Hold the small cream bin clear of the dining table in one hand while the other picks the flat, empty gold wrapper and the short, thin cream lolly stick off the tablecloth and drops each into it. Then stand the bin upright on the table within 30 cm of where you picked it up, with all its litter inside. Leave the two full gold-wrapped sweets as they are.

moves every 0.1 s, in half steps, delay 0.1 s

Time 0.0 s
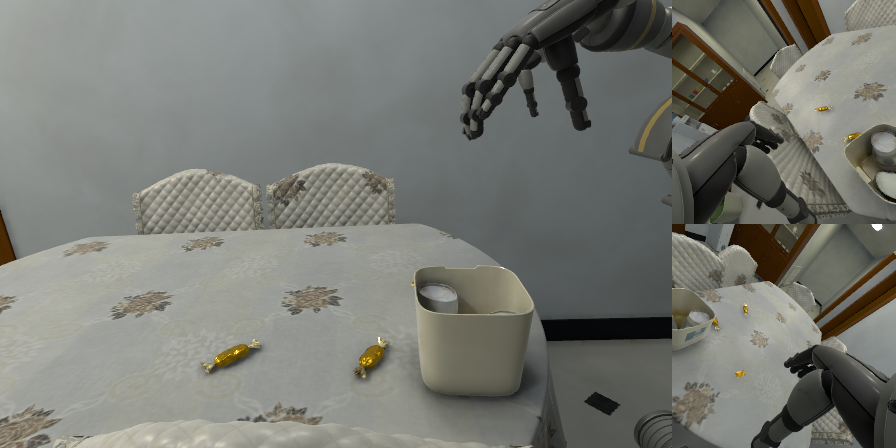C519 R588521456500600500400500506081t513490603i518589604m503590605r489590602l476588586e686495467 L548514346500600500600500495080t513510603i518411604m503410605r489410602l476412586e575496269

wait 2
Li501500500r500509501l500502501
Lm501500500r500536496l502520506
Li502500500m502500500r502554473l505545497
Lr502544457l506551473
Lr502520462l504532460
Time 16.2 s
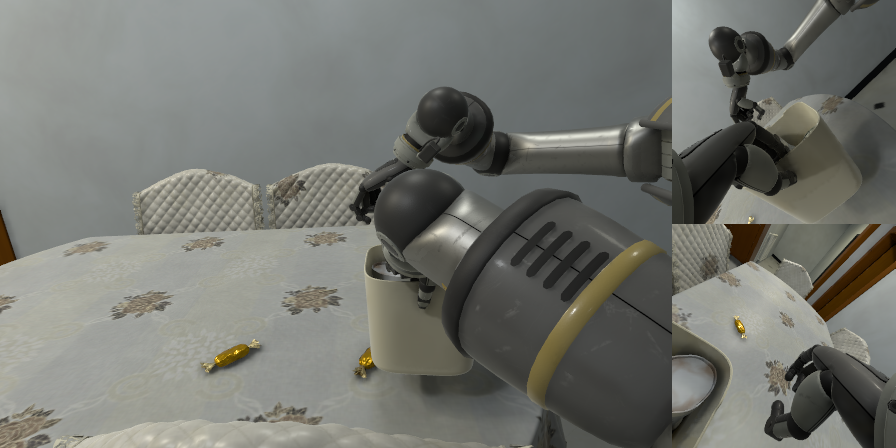C519 R518560413500600500408500538017t514519591i514560592m505536562r492533554l482532549e585542465 L528564359504596527488527405006t512469604i519450605m504451606r491464547l482465543e567547266

R454560570500538500500 Lt502480492i498512495
R454558570502538500500
R454560570502536500500
R454560570500536502500e491514489
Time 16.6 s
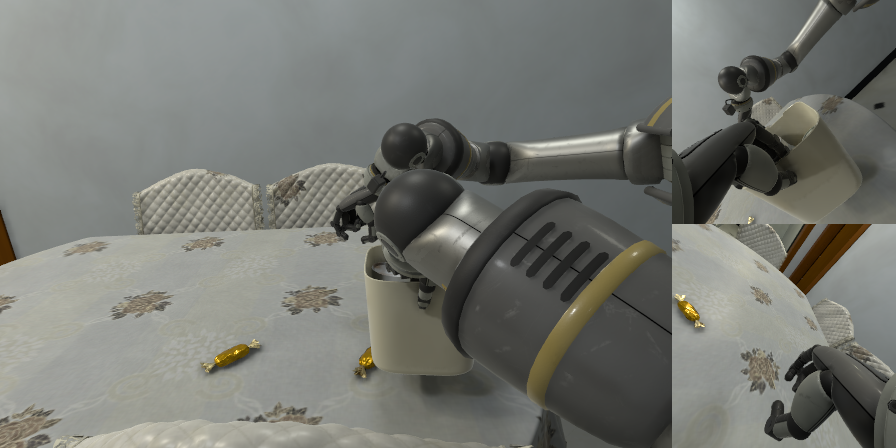C519 R508573428501600500422501563017t514519591i514560592m505536562r492534555l482532550e585547465 L528564359504596527488527405006t512470604i519450605m504451606r491464547l482465543e567547266

R454560570500538502500
R454556568500538500500
R463548557502532500500
R472534542502522502500
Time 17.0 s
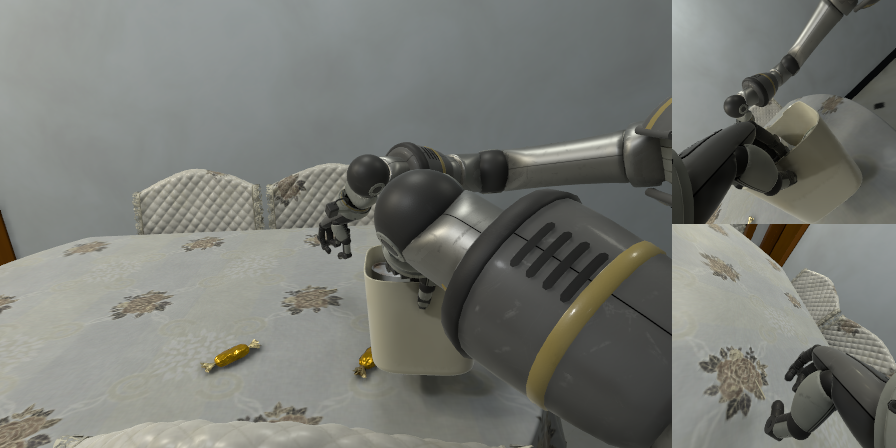C519 R499584442500600500440501580017t514519591i514560592m505536562r492534555l482532550e582551461 L528564359504596527488527405006t512470604i519450605m504451606r491464547l482465543e567547266

R486518521500512502500
hold
R500500500
hold
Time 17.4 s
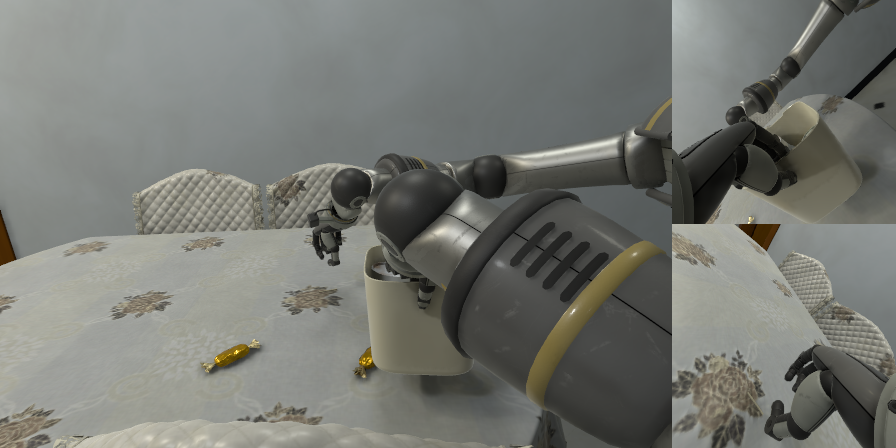C519 R494591449500600500452500588017t514519591i514560592m505536562r492534555l482532550e580552458 L528564359504596527488527405006t512470604i519450605m504451606r491464547l482465543e567547266

R500502500t500502500i500497500
R500518500t501505500i501494500
R500536502
R500556502
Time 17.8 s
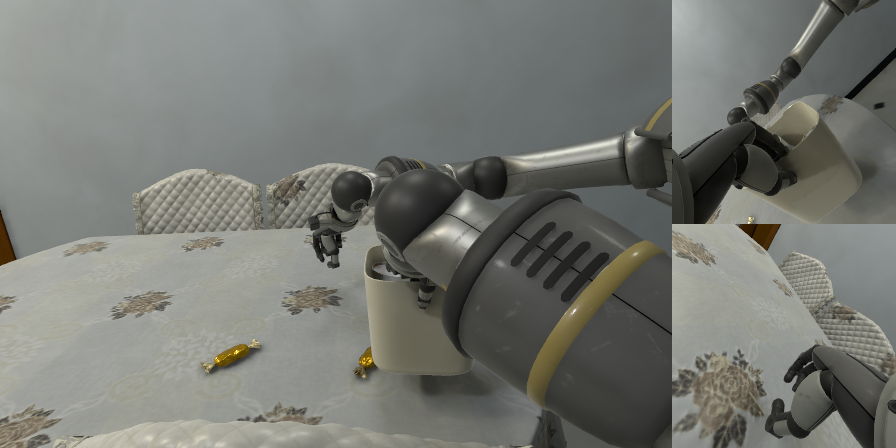C519 R494593449500600500452500587012t514522591i514556592m505536562r492534555l482532550e580553458 L528564359504596527488527405006t512470604i519450605m504451606r491464547l482465543e567547266

R500564502500498500500e503520494
R500552500t499498499i500498499e502514496
R500534500t500501499i501495498m500500498r500500499l500501499
R500528500t500501500i500500499m500500501r500500501l500501500
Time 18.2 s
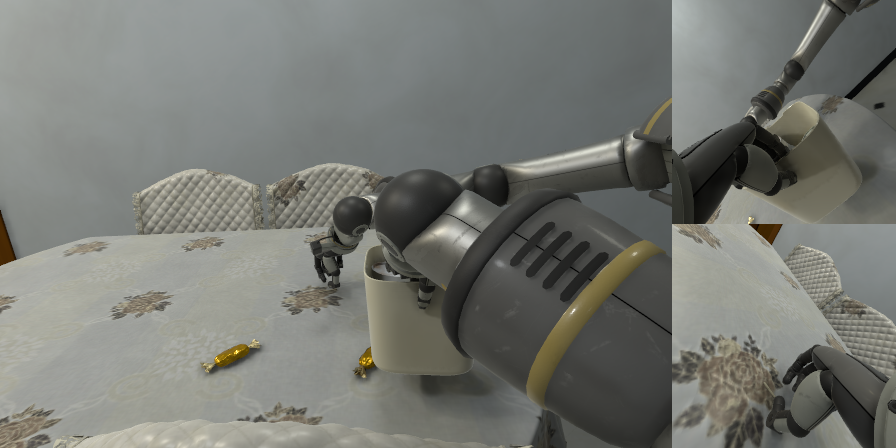C519 R494605449500600500451500587010t515523590i515554592m505536562r492534555l482532550e581557457 L528564359504596527488527405006t512470604i519450605m504451606r491464547l482465543e567547266

R500524500t500501500i500499500m500500501r499500500
R502514500i499503501r500500501l500500501
hold
hold
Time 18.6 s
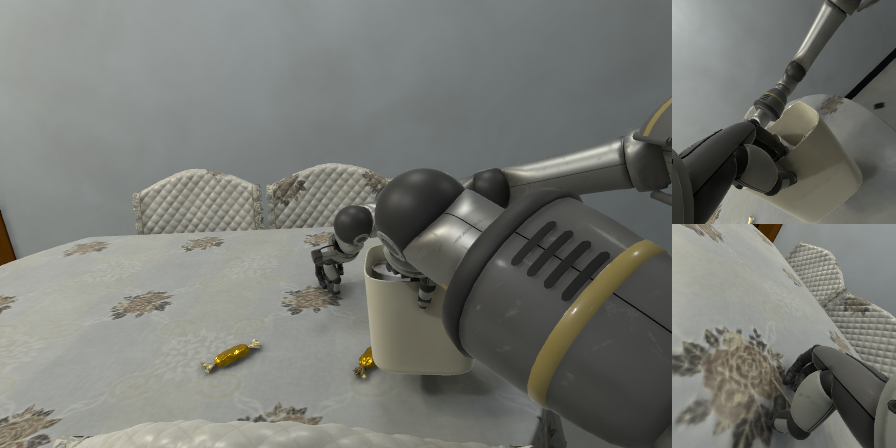C519 R494608449499600500451500587008t515525590i515553591m505536562r492534555l482533550e581559456 L528564359504596527488527405006t512470604i519450605m504451606r491464547l482465543e567547266

Rt500501501i500500501
Rt500504501i500496501
hold
Rt500504500i500496501
Ri500496501
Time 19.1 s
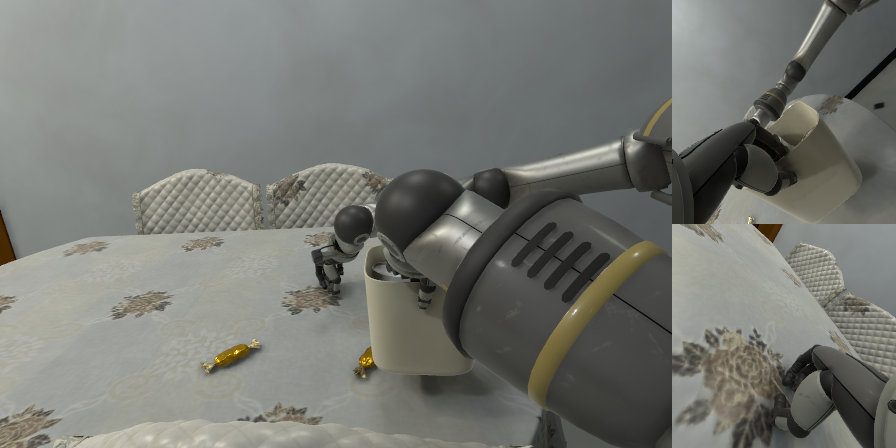C519 R494608449499600500451500587004t515527590i515550591m505536562r492534556l482533550e581559456 L528564359504596527488527405006t512470604i519450605m504451606r491464547l482465543e567547266

Ri500496501
Rt500502500i500496500
Rt500503500i501496500
Rt500504500i501496500
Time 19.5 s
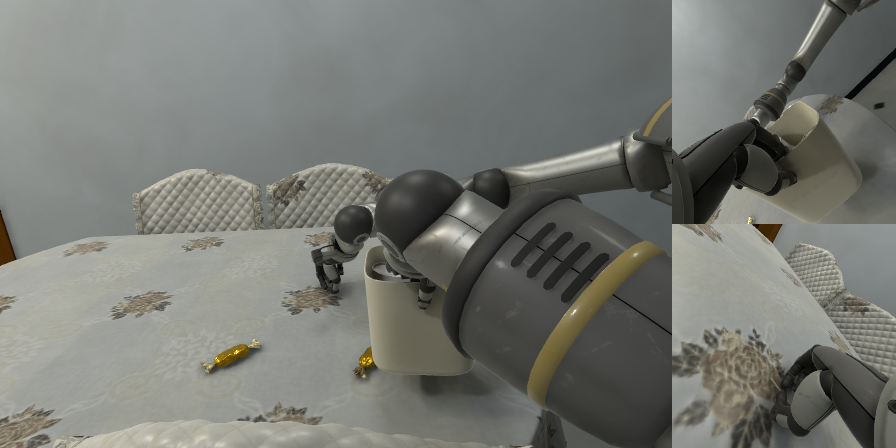C519 R494608450499600500451500587000t515530590i516546591m505536562r492534556l482533550e581559456 L528564359504596527488527405006t512470604i519450605m504451606r491464547l482465543e567547266

Rt500504500
Rt500500499i500499500
Rt500502498i500498498m500500498r500500498l500500498 Lt502481493m500513493
Rm500500497
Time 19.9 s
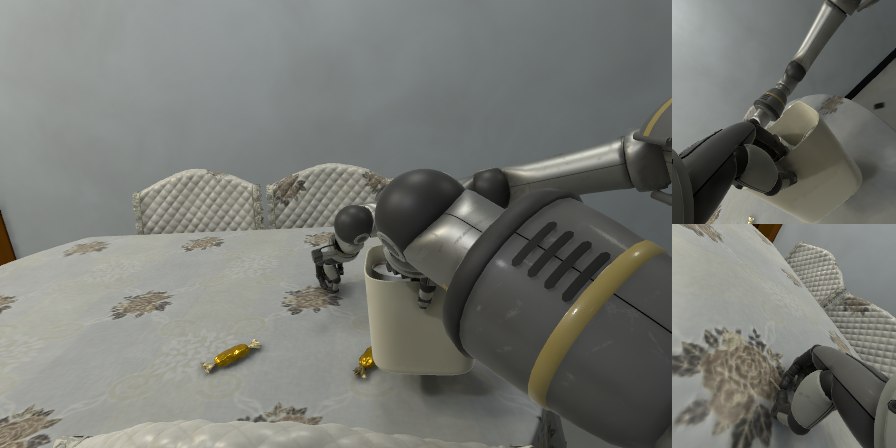C519 R494608449499600500451500587000t515532591i516544592m505536563r492534556l482533550e581559456 L528564359504596527488527405006t512470604i519450605m504451606r491464547l482465543e567547266

Rt500504499i500498499r500500497
Rm500500497l501500498
hold
Rt501503499m500500497r500500498l500500498
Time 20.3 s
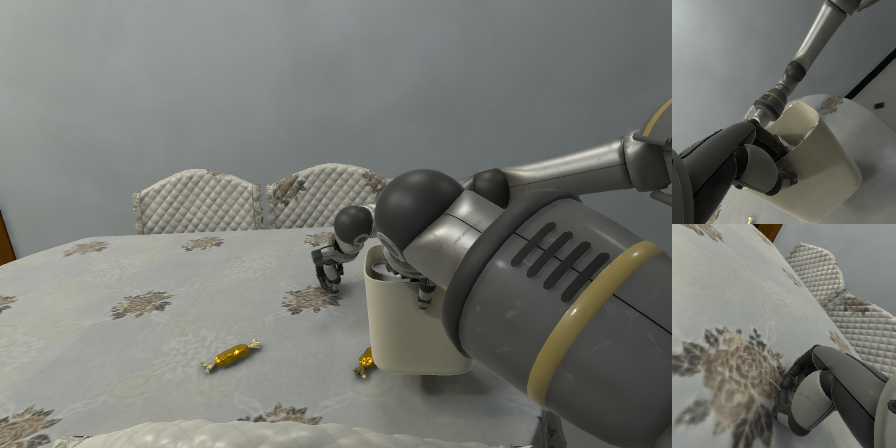C519 R494608449499600500451500587000t514532590i516544591m505536559r492534553l482533548e581559456 L528564359504596527488527405007t512470605i519451605m504451606r491464547l482465543e567547266

hold
R502496502
R502486502m500501499r499501499l500501499
R500470500
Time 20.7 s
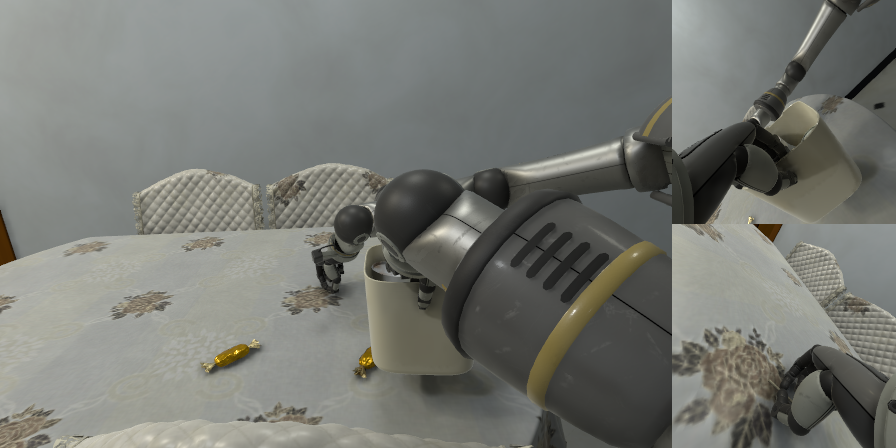C519 R494608450500600500451500587000t515532590i516544591m505537556r492534551l482533546e581559457 L528564359504596527488527405007t512470605i519451605m504451606r491464547l482465543e567547266

R503458494
R516446475500496500500
R528436456500490500500
R537430441500486500500e508474521
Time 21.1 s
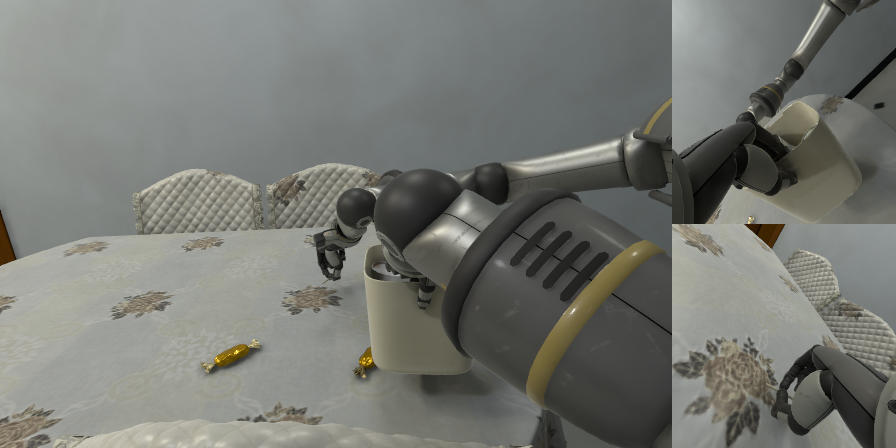C519 R497598446500600500449500586000t515532590i516544591m506537556r491535550l482534545e582556458 L528564359504596527488527405007t512470605i519451605m504451606r491464547l482465543e567547266

R544430434500484498500
R546428432500484498500
R546428432500482498500
R546428432500482500500
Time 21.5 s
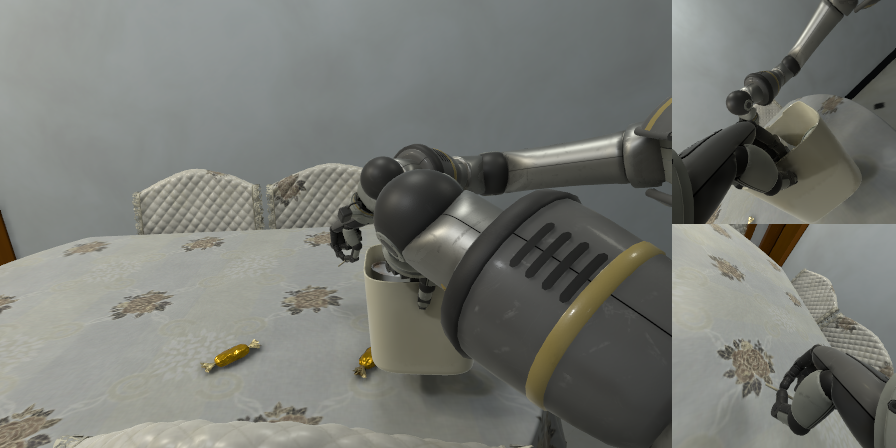C519 R506582432500600500439500579000t515532590i516544591m506537556r491535550l482534545e583551462 L528564359504596527488527405007t512470605i519451605m504451606r491464547l482465543e567547266

R545428430500484500500e488470495
R545428430500484498500e484448495
R545428430500484498500e484430495
R546430432498484498500e487420493
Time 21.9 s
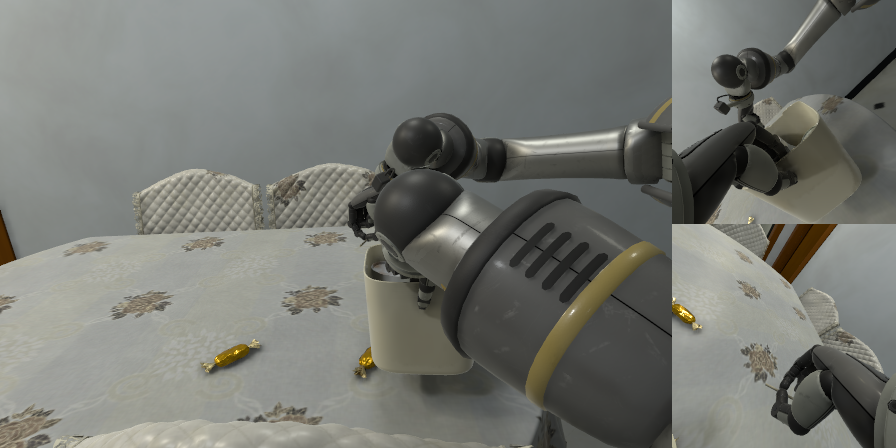C519 R516567417500600501429499571000t515532590i516544591m506537556r491535550l482534545e581544461 L528564359504596527488527405007t512470605i519451605m504451606r491464547l482465543e567547266

R548434430498484498500e489416487
R551448422500484500500e488420479
R556468415500484500500e485424470
R558494413500486498500e483432464
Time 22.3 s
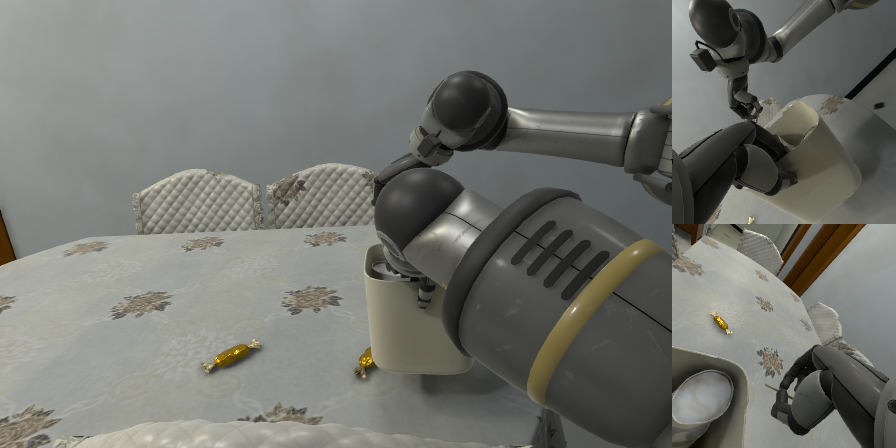C519 R527554401499600500421499562000t515532590i516544591m506537556r491535550l482534545e578527458 L528564359504596527488527405006t512470605i519451605m504451606r491464547l482465543e567547266

R554514416500488498500e484438458
R544524432498492500500e487448461
R532528453498494500500e489470467
R516520477
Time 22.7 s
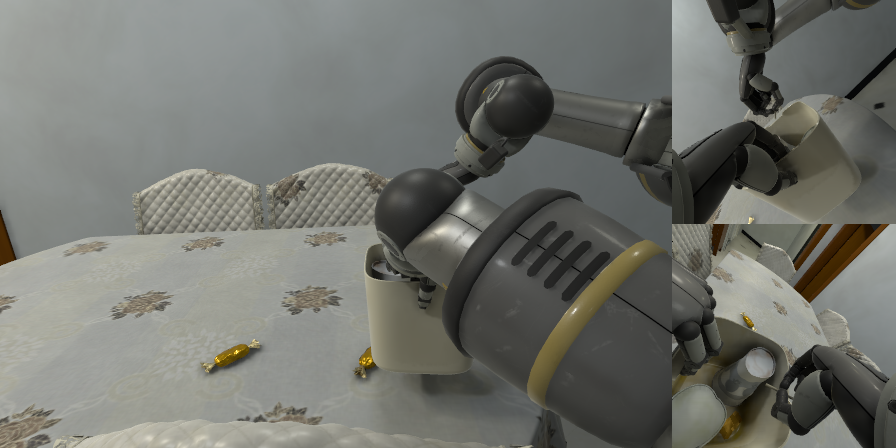C519 R536556386500600500417499556000t515532590i516544591m506537556r491535550l482534545e575513450 L528564359504596527488527405006t512470605i519451605m504451606r491464547l482465543e567547266

R505508492
hold
hold
Rt500502499r500500499 L500498500
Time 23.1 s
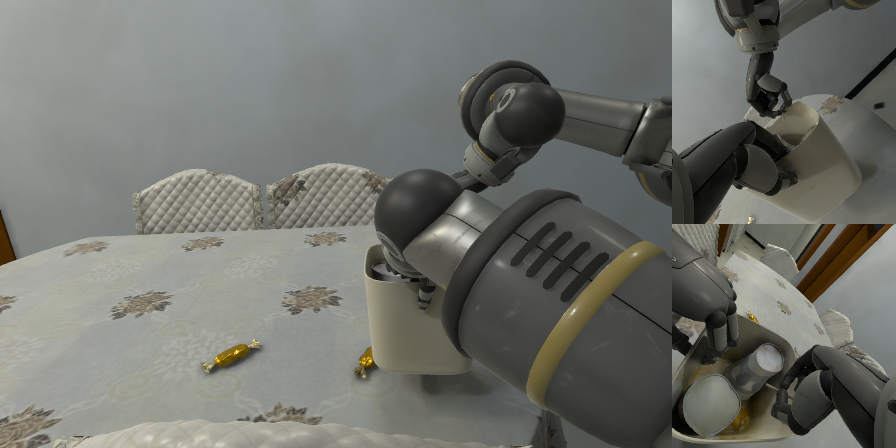C519 R539559383500600500416500555000t515532590i516544591m506537556r491535550l482534545e574512448 L528564359504596527488527405006t512470605i519451605m504451606r491464547l482465543e567547266

R498498502t500501500i500499500r500500499 L500498500
Rt500499500i500501500r500500501 L500496500
R500496500r500500501
Rt500498500i500502500 L500496500
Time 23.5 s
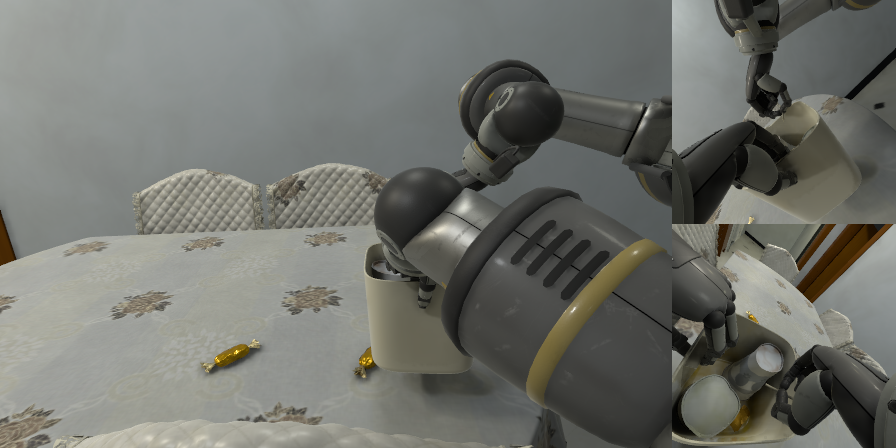C519 R538558383500600500416500555000t515532590i516544591m505537556r491534550l482534545e574512448 L528564359504596527488527405006t512470605i519451605m504451606r491464547l482465543e567547266

R500496500t500495500i499506500m500500502r500500502l500499502 L500496500
R503490506t500492501i499509501r500500503l500499503
R507484515t499490500i498511500l500499503 L504498500
R511474529t499489501i498511500m500500502l501499502 L518510504
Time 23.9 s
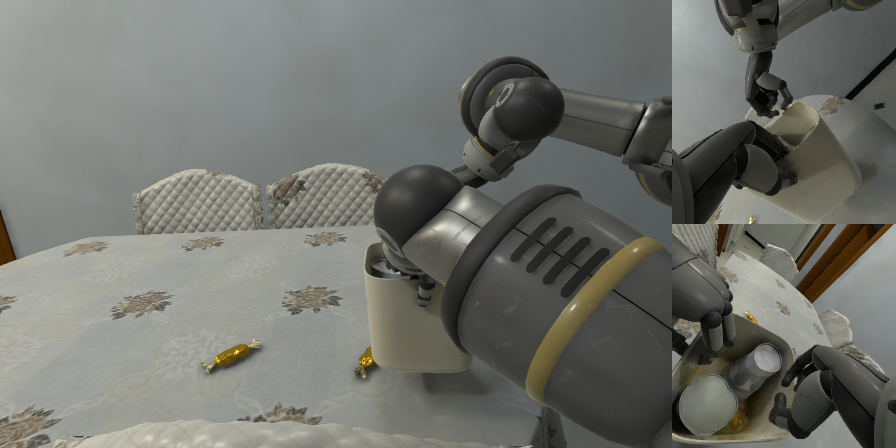C519 R539557384500600500416500555006t515526591i515552591m506537558r491534553l482533548e575512449 L528563359504596527488527405006t512470605i519451605m504451606r491464547l482465543e567547266

R516468546t499488501i499511500m500499504r500500502l501500501 L534522507
R521472558t499489501i499511500l501500501 L547528510
R524478564t498493499m500500503l500500501e549496557 L553526513
R526482569e555498557 L553526513
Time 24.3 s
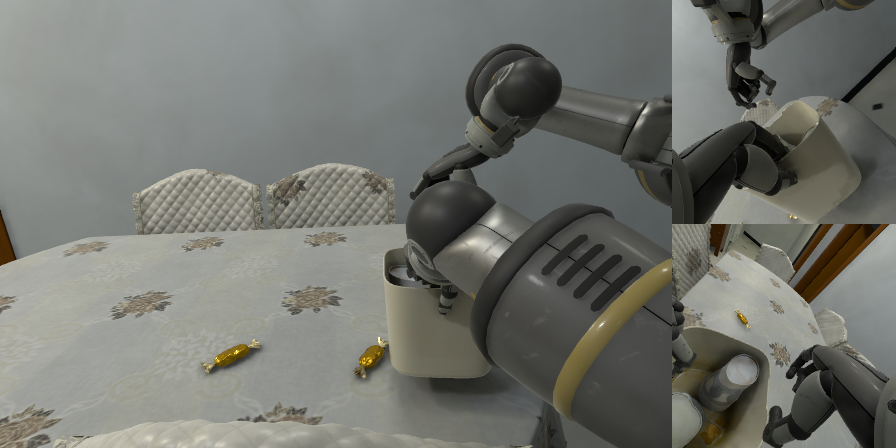C519 R542552392500600500416500555024t513513592i514564591m505537561r491534555l482533549e581511457 L534567360504596527488527405006t512470605i519451605m504451605r491464547l482465543e569549264

R526484569t500499499 L549528510
R524486564 L537528507
R521488560 L524528504
R516490548 L512526503
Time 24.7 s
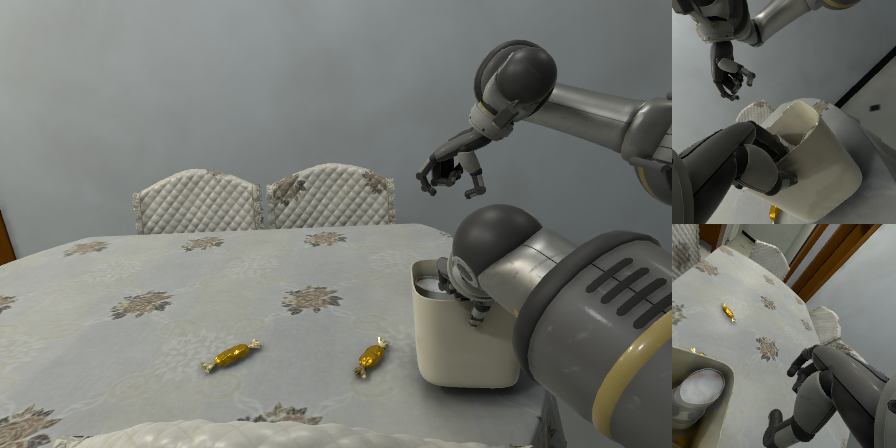C519 R548548408500600500416500555030t513510591i513568591m505537562r491534555l482533550e593512469 L545574363504596527488527405006t512470605i519451605m504451605r491464547l482465543e572552261

R513492533 L506526501
R507496517 L500518500
hold
hold
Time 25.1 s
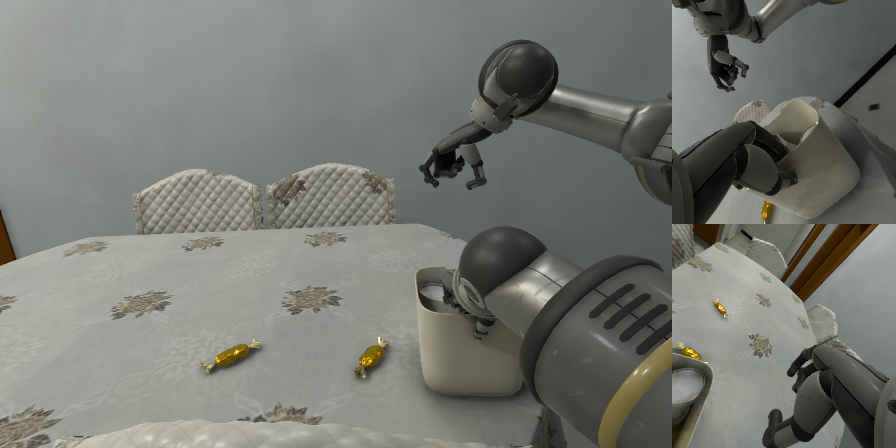C519 R550546414500600500416500555030t513510591i513568591m505537562r491534555l482533550e600514475 L546578363504596527488528405006t512470605i519451605m504451605r491464547l482465543e573554260

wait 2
L500502500t502485495i499509497m500509496
Lt500495499i500503499m500503499
Lt500501500i500499500m500499500
hold
Lt500501500i500499500
Li500499500m500499500
Lt500503500i500497500m500497500
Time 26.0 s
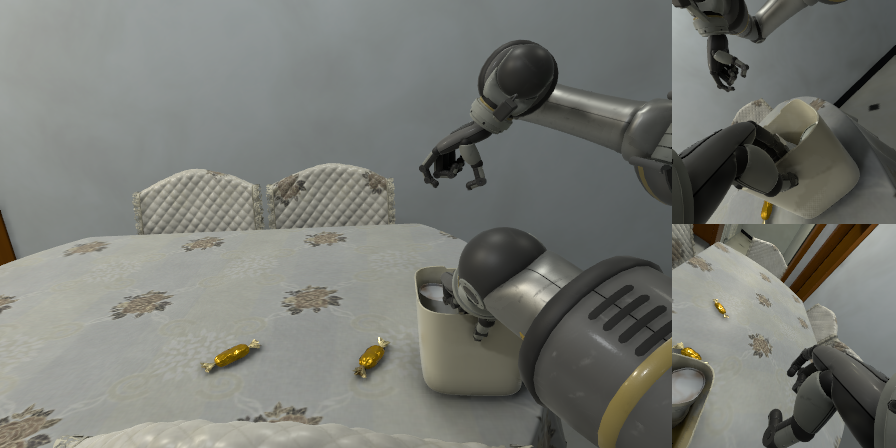C519 R550546414500600500416500555030t513510591i513568591m505537562r491534555l482533550e600514475 L546578363504596527488528405010t512472605i519449605m504450606r491464547l482465543e573554260

Lt500508499i500494500m500493499r500500501l500500501
Lt501510499i500491500m500492499r500501503l501502503
Lt501506500m501494500r501503504l500502504
Li501497500r500501505l500501502
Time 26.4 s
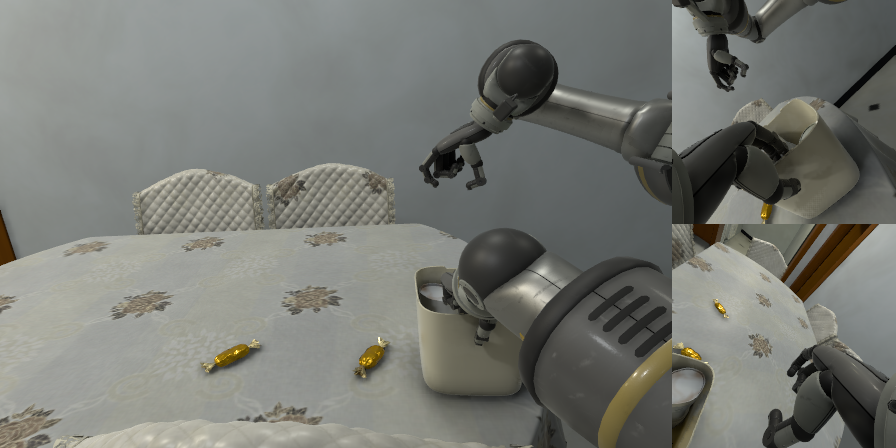C519 R550546414500600500416500555030t513510591i513568591m505537562r491534555l482533550e600513475 L546578363504596527488528405025t512480604i519442605m504442605r491465549l482466545e573554260

Ll500500501
L500496500r500500502l501500501
L500480500r500500502e496484498
L500460500l500500501
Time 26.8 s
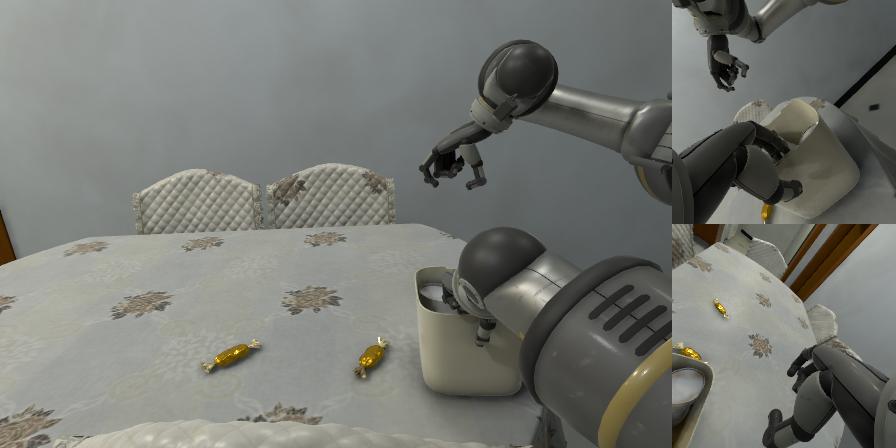C519 R550546414500600500416500555030t513510591i513568591m505537562r491534555l482533550e600513475 L546578363504596527488528405028t512481605i520440605m505441605r492466553l482467547e573554260

L499440492r500500502l500500501
L498430482l500500501
L495424465l500500501
L494424455l500500501e512462475
